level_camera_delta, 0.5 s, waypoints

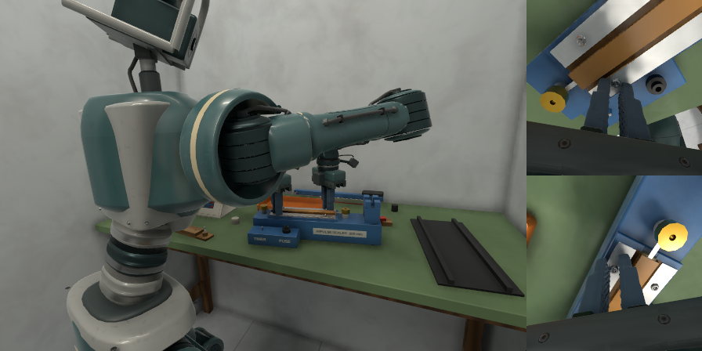R 188 300 805, 0 100 0, 40 0 -92, 12. L 27 300 790, 0 100 0, 40 0 -91, 11. Base. Camera 391, -1 23 97, 100 6 0

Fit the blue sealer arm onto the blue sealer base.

R500475502500500500499 L468443510 B500500500
